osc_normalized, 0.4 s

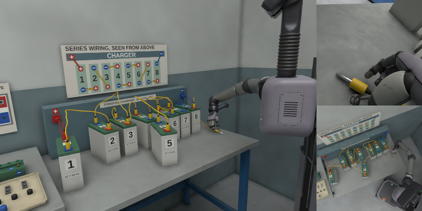R 323 -475 23, -31 14 -94, 42 91 0, 21, tips 13 16 104, 13 63 105, 5 37 63, -9 33 56. Base. Camera 244 927 503, 31 -92 -22, -95 -31 -4

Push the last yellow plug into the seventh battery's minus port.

[0.000, 0.000, -0.016, 0.002, -0.004, 0.002, 0.69, 0.002, 0.028, 0.000, 0.001, -0.027, 0.000, 0.000, 0.000, 0.000, 0.000, 0.000, 0.000, 0.000, 0.000, 0.000]
